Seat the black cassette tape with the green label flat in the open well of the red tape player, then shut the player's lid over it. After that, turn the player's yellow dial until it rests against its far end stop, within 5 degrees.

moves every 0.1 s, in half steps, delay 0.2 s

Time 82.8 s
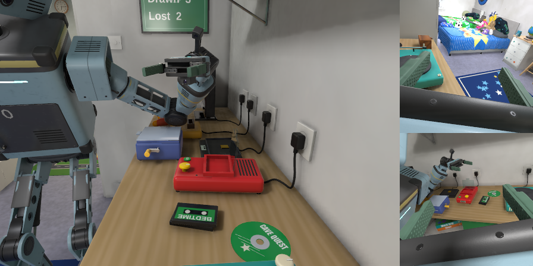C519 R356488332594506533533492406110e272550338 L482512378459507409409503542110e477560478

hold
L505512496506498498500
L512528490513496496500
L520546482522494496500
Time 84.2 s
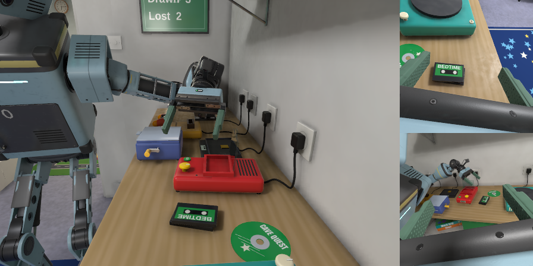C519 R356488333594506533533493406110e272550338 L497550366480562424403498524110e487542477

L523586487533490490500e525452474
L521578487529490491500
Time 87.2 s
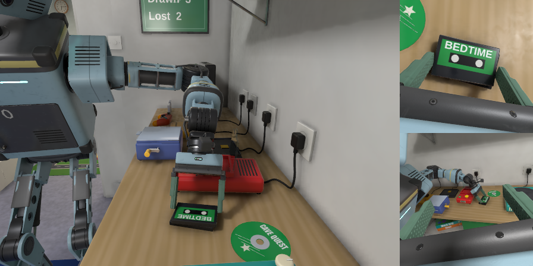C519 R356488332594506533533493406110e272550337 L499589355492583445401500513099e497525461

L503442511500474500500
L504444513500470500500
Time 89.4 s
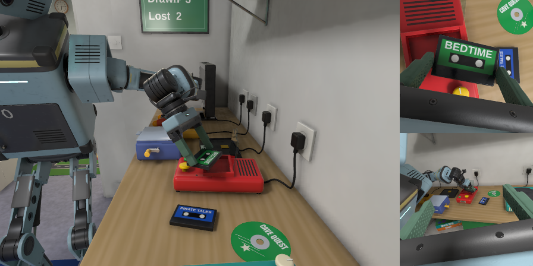C519 R356488332594506533533493406110e272550337 L504568387552583480464500407099e491534473

L500502534500466500500
L500502529500472500500
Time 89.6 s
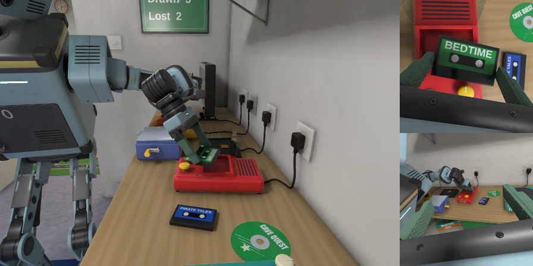C519 R356488332594506533533493406110e272550337 L504569391554583487477500403099e491534473

L501502523500478500500
L500502513502488499500
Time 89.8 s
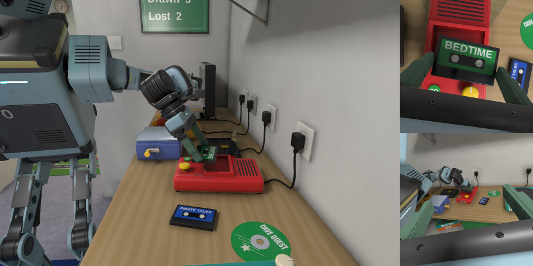C519 R356488333594506533533492406110e272550337 L504569395556583494489500401099e491534473

hold
L500500500500500500500
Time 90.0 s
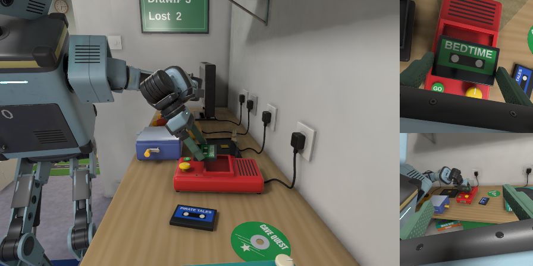C519 R356488333594506533533492406110e272550337 L504569397556583498497500400099e491534472

hold
L502500499
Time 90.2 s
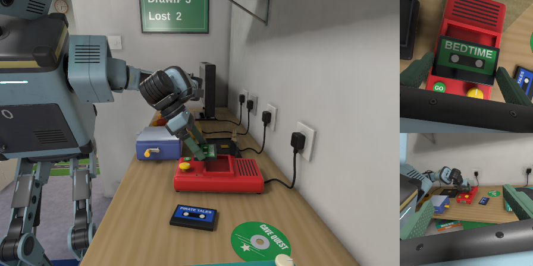C519 R356488332594506533533493406110e272550337 L504569397556583499497500400099e491534472

L514506498500502508500
L530512497501502516500
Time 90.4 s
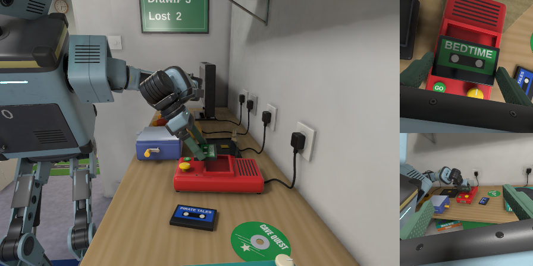C519 R356488333594506533533493406110e272550337 L504569397556583498497500400099e491534472

L539518497499502519500
L539522497501502518500
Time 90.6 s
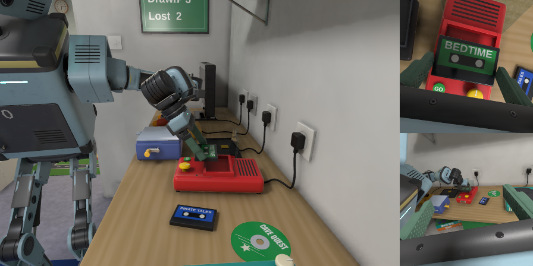C519 R356488332594506533533493406110e272550337 L506570397552585498496500400099e491535473

L527524498502500512500
L514522498
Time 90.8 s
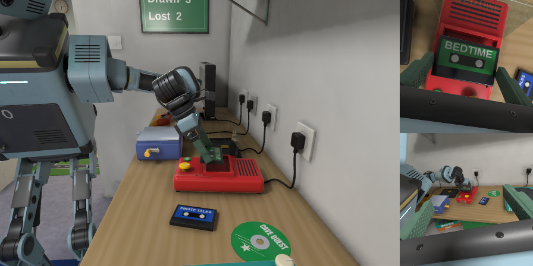C519 R356488333594506533533493406110e272550337 L511572396546589498496500400099e491536473

L506520500
L504516501500500500500
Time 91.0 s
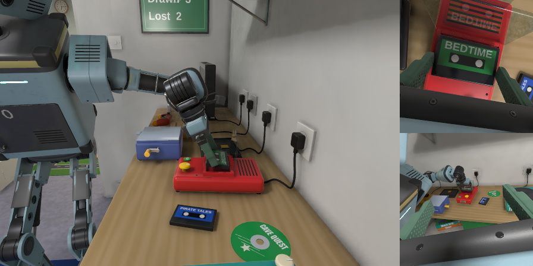C519 R356488332594506533533493406110e272550337 L513575396542591499496501400099e491536473

hold
L500502500
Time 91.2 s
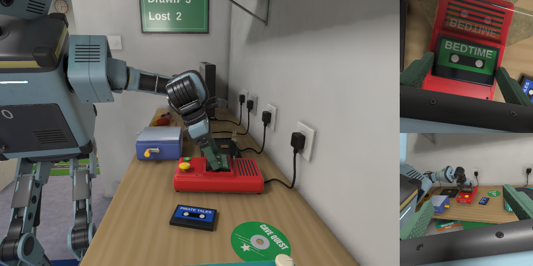C519 R356488333594506533533493406110e272550337 L514577396542591499496501400099e490536474

L500500500500500500500
hold
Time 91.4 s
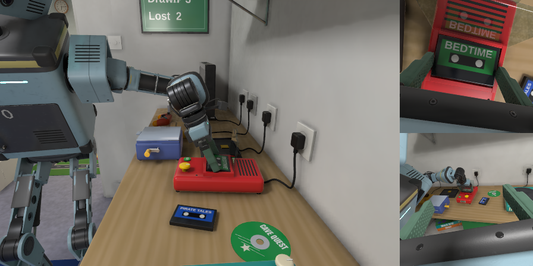C519 R356488333594506533533492406110e272550337 L514578396542591498495500400099e490536474

L500500500500500500511
hold
hold
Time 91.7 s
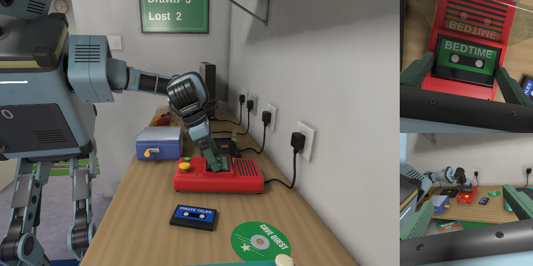C519 R356488332594506533533493406110e272550337 L514578396542591498495500400103e490536474

hold
L500498500
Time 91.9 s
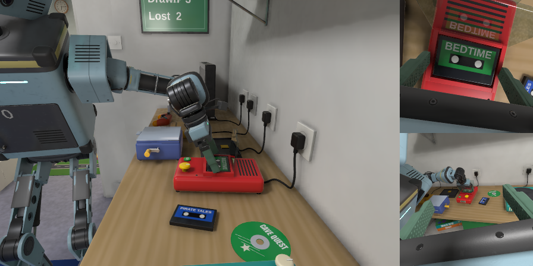C519 R356488333594506533533493406110e272550337 L514578396542591498495500400110e490536474

L500480500
L502458499499500498500
L504442499498500488500
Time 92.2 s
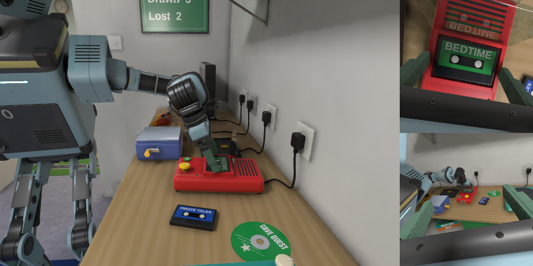C519 R356488332594506533533493406110e272550337 L514577396542591499495500400110e490536474

L508434500499500477500
L511436501500500473500
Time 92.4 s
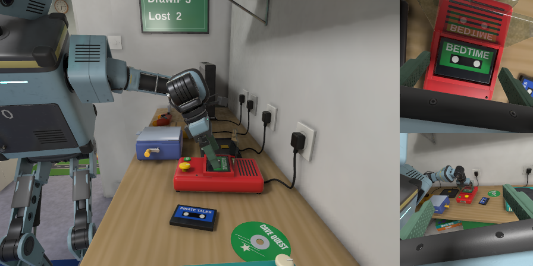C519 R356488332594506533533493406110e272550337 L514571396544590498495500400110e491536473

L511442501498500471500e504484499
L506466500499500482500e502490501
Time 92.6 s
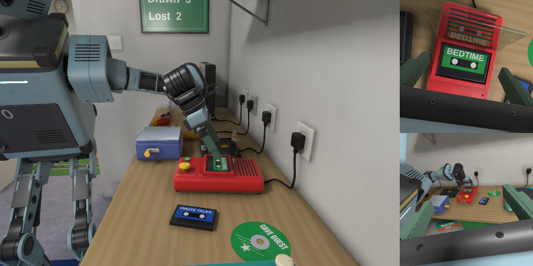C519 R356488333594506533533492406110e272550337 L515564396553585498495500400110e491535472

L502490499e502496499
hold
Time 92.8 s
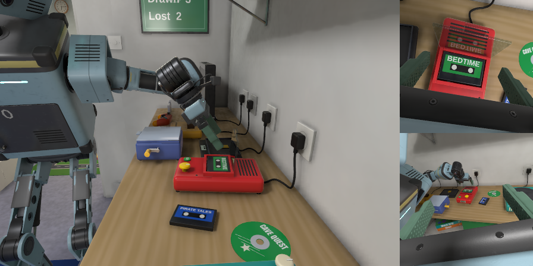C519 R356488332594506533533492406110e272550338 L516558396561579497495499400110e492533472

hold
L516482499500500500460
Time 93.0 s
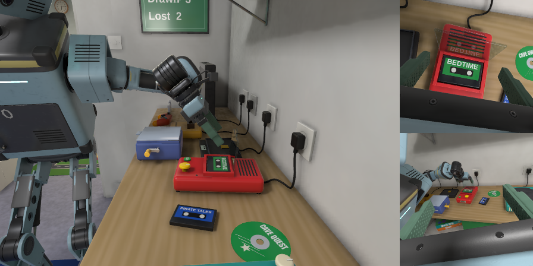C519 R356488332594506533533493406110e272550338 L516558396561579497495500400110e492533472

L535464498500500500460
L555468496500500500460
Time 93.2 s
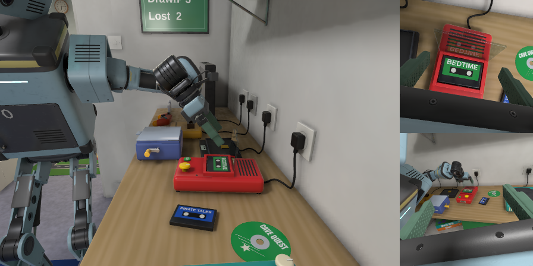C519 R356488332594506533533493406110e272550338 L517557396561579497495500400110e492533472

L568482496500500500460
L570498498500500500468
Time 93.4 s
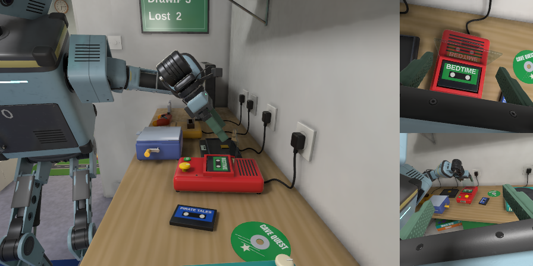C519 R356488333594506533533492406110e272550338 L522553396561579497495500400087e492532471

L564514497
L541532498
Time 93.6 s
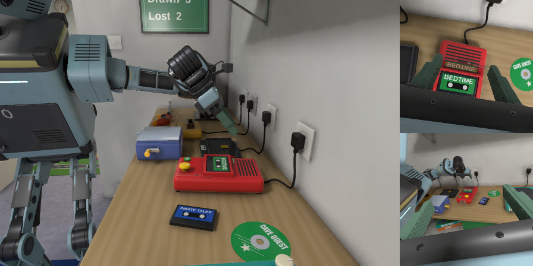C519 R356488332594506533533492406110e271550338 L530552395561579497495500400058e493532470

L513544500
L473532502
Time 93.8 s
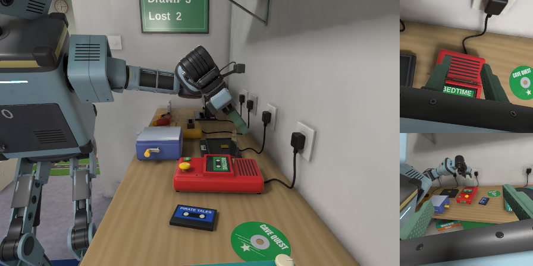C519 R356488333594506533533493406110e271550338 L536554395561579497495500400048e493532470

L442512503
L426506504
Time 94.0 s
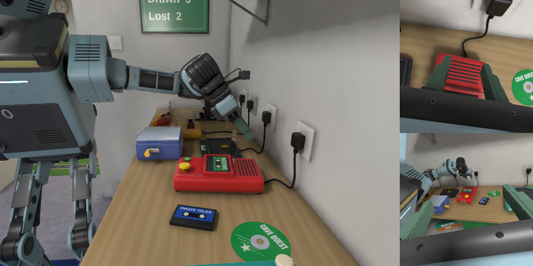C519 R356488332594506533533493406110e271550338 L536559395561579497495500400048e492533471

L426510504e498498507
L432520504
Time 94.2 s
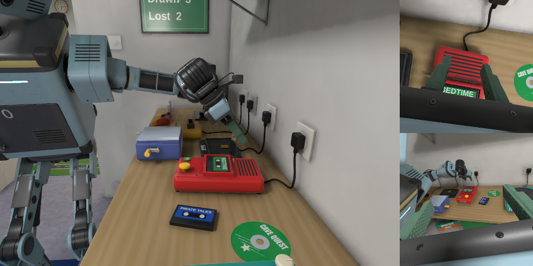C519 R356488333594506533533492406110e272550338 L529559395562579497495500400048e491534472

L436532503500500500500
L446544502
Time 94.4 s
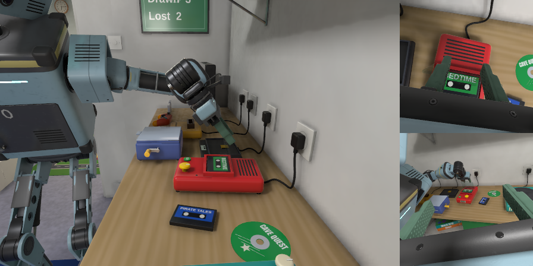C519 R356488332594506533533493406110e272550337 L521561396562579497495500400048e491534473

L456552501
L471548500
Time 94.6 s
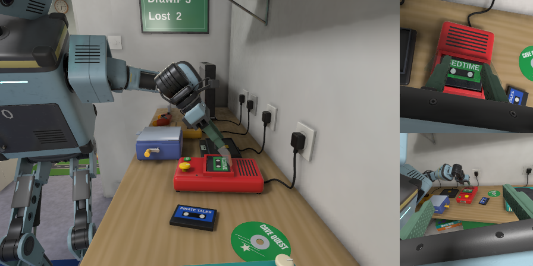C519 R356488333594506533533493406110e272550337 L514565396562579497495500400048e491534473

L484542501
L492536500
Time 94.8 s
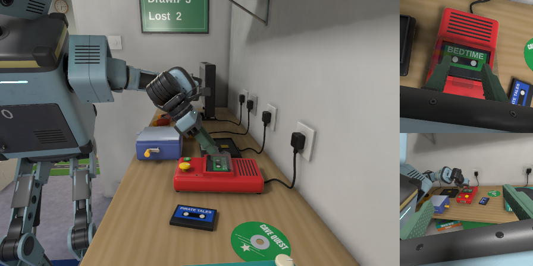C519 R356488333594506533533493406110e272550337 L510571396562579497495500400048e491534473

L498530501
L500526500
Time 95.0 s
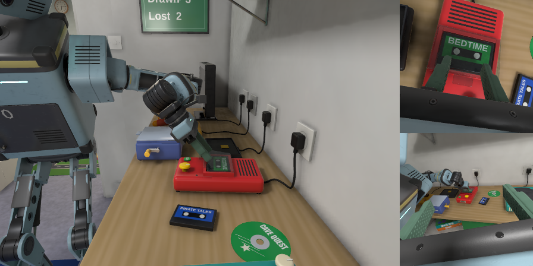C519 R356488333594506533533492406110e272550337 L508575396562579497495500400048e491534473

L500530500
L501530502
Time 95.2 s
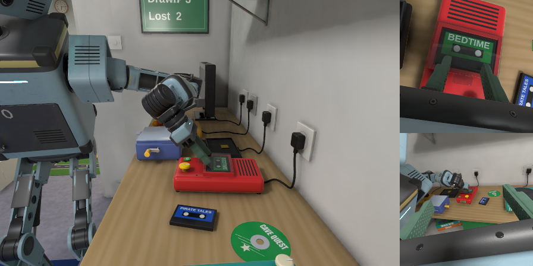C519 R356488333594506533533492406110e272550338 L508576396563578496495499400047e491534473

hold
hold
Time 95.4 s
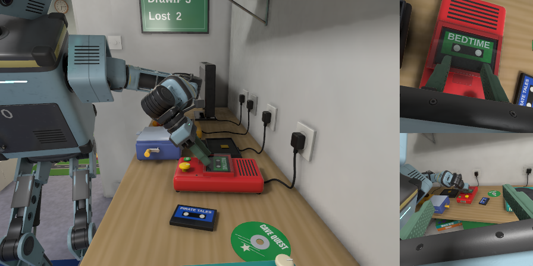C519 R356488333594506533533492406110e272550338 L508576396563577496495499400047e491534473

L496498501502500512500
L487468500501500518500
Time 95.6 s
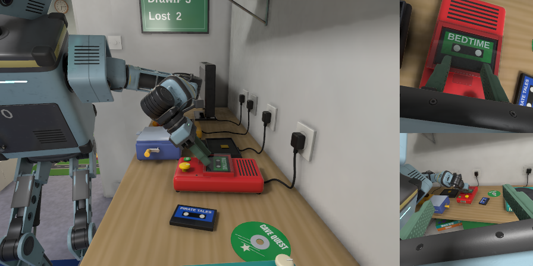C519 R356488333594506533533492406110e272550338 L508576396564577496495499400047e491534473

L470452490501500525500
L448460480501500531500e517476468
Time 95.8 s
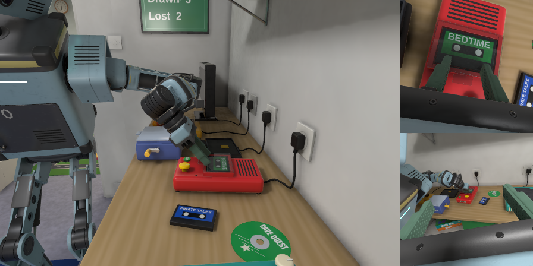C519 R356488332594506533533493406110e272550337 L507575396560580497495500400048e491535473

L441486472502500535500
L443508471502500535500
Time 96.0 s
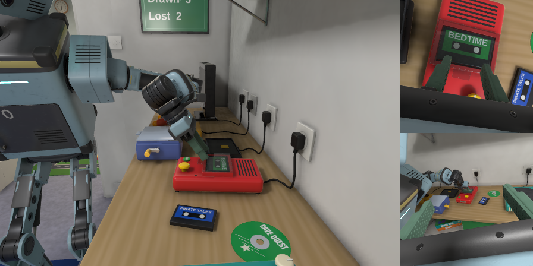C519 R356488333594506533533492406110e272550338 L503569395552586497495500400048e493533470

L459528481500500529500
L476542490500500521500
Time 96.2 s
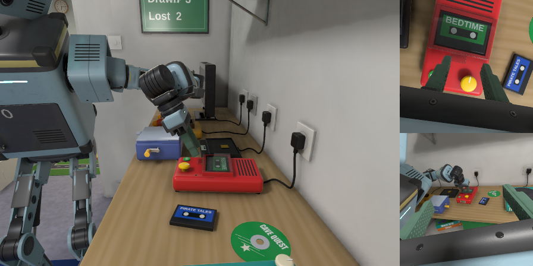C519 R356488332594506533533493406110e272550338 L496569392540592498495500400048e495530466

L489546497500500513500
L498538499500500506500
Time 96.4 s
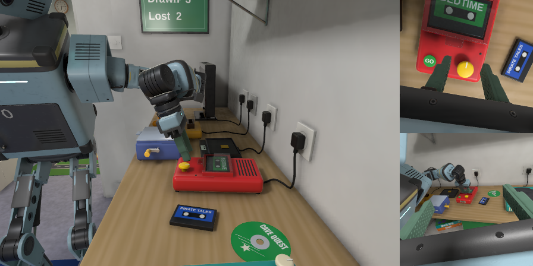C519 R356488332594506533533493406110e271550338 L492573390531595499495500400048e495529465

L500522500
hold
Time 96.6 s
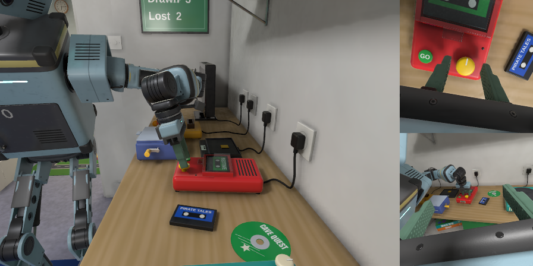C519 R356488332594506533533493406110e271550338 L491578390527596499495500400048e495530466

hold
L500500500501502502481
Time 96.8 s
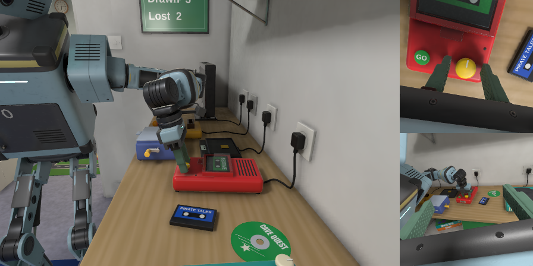C519 R356488332594506533533493406110e271550338 L491579390526596499495500400048e495530466

hold
L500500500500500500500
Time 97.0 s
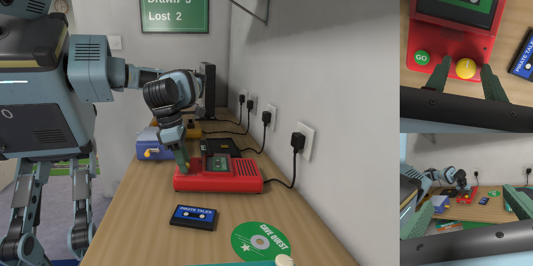C519 R356488333594506533533492406110e271550338 L491579390526597499495500400046e495530466

hold
hold
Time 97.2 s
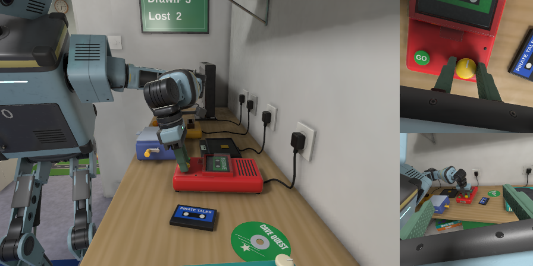C519 R356488332594506533533492406110e271550338 L491579390526597499495500400031e495530466

L500500500500510500496
L499500498500520500500
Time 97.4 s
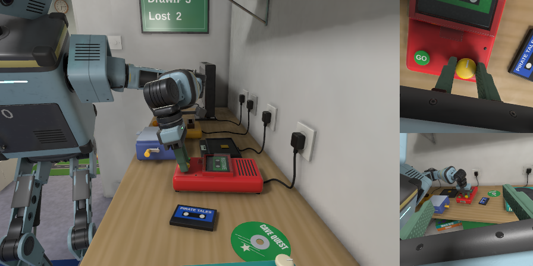C519 R356488332594506533533493406110e271550338 L491579390526597499494500400031e495530466

L500500500500528500500
L500500500500534500500
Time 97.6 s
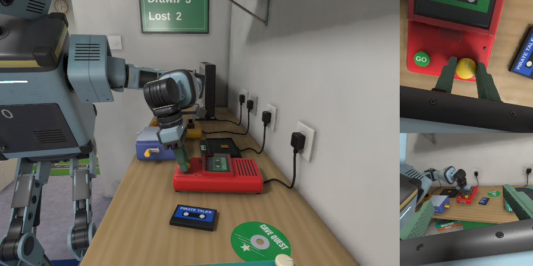C519 R356488333594506533533492406110e271550338 L491579390526597497487500401031e494531467

L500500500500536500500
L500500500500536500500
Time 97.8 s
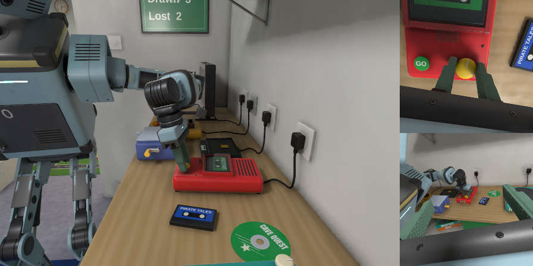C519 R356488332594506533533493406110e271550338 L491579390525597494475500403031e493533469

L500500500500534500500e492506515
L500500500500534500500
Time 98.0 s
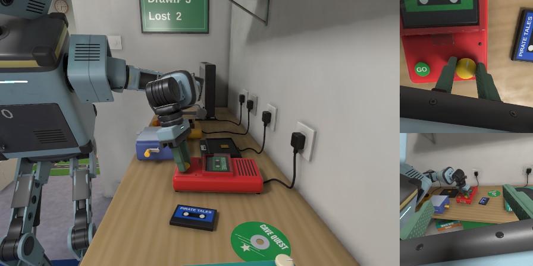C519 R356488332594506533533493406110e271550338 L491579390524597490462500408031e492534471

L500500500500534500500
L500500500500536500500
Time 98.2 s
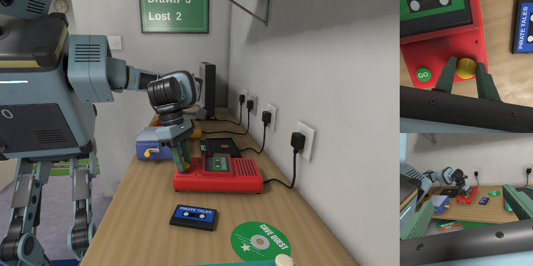C519 R356488332594506533533493406110e272550338 L491579390522597487450500413031e491535472

L500500500500536500500
L500500500500536500500
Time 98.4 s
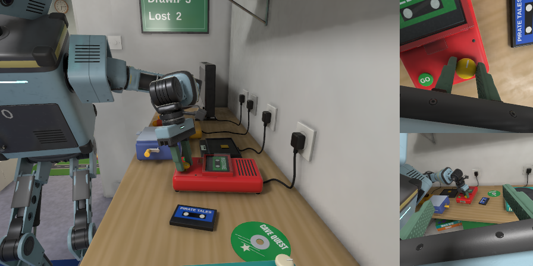C519 R356488333594506533533493406110e272550338 L491579389521597484439500421031e490536474

L500500500500534500500
L500500500501534502500
